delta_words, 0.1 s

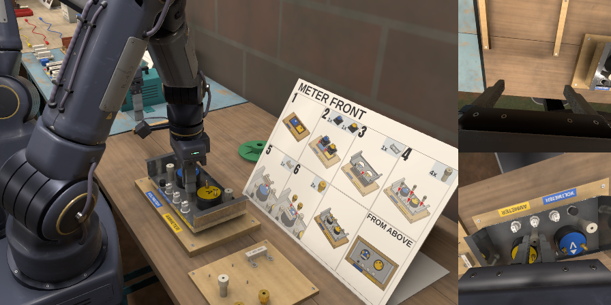R -88 517 784, -1 100 0, -36 0 93, 17. L -257 444 1032, 0 100 0, 53 0 -85, 110. Base. Camera 595, 0 49 87, 100 0 0

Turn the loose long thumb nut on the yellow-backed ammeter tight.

R near 1 cw 28 close 17 L right 0 B500500500
